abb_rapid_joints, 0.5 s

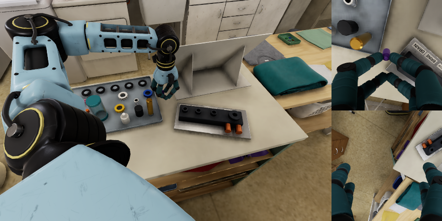R joints 138 7 -138 36 -33 110 108, 541 -178 488, 0 0 -100, 0 100 0, 112, tips 19 -66 131, 19 66 131, -19 66 131, -19 -66 131. L joints 116 81 -124 113 -90 82 16, 409 376 139, -1 1 -100, 96 -27 -1, 8, tips 19 11 130, 19 -13 131, -19 -6 128, -19 6 128. Torso joints 785. Base. Head 46 52. Camera 106 56 598, 42 44 -79, 72 -69 0
T_ROB_R: MoveAbsJ [138.1,6.9,-138.4,35.8,-33.0,109.9,107.9], vmax, fine, tool0;
T_ROB_R: g_MoveTo 111.7;
T_ROB_R: Set_thumb [18.6,-65.8,131.2];
T_ROB_R: Set_index [18.6,65.7,131.2];
T_ROB_R: Set_middle [-18.6,65.7,131.2];
T_ROB_R: Set_ring [-18.6,-65.7,131.2];
T_ROB_L: MoveAbsJ [115.8,81.0,-123.6,113.4,-90.1,81.7,15.6], vmax, fine, tool0;
T_ROB_L: g_MoveTo 7.9;
T_ROB_L: Set_thumb [18.6,10.9,130.4];
T_ROB_L: Set_index [18.6,-13.2,130.7];
T_ROB_L: Set_middle [-18.6,-5.6,128.1];
T_ROB_L: Set_ring [-18.6,6.1,127.9];
Set_torso [785.5];
Set_base [0.0,0.0,0.0];
Set_head [46.2,52.0];

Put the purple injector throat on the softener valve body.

T_ROB_R: MoveAbsJ [138.3,7.0,-138.3,36.0,-32.9,109.9,108.0], vmax, fine, tool0;
T_ROB_L: MoveAbsJ [105.9,48.4,-117.2,96.9,-81.2,73.9,36.4], vmax, fine, tool0;
T_ROB_L: g_MoveTo 0.0;
T_ROB_L: Set_thumb [18.6,1.2,126.7];
T_ROB_L: Set_index [18.6,2.3,124.1];
T_ROB_L: Set_middle [-18.6,1.8,124.5];
T_ROB_L: Set_ring [-18.6,-1.5,124.2];
Set_base [0.1,-0.1,0.0];
Set_head [46.1,52.0];
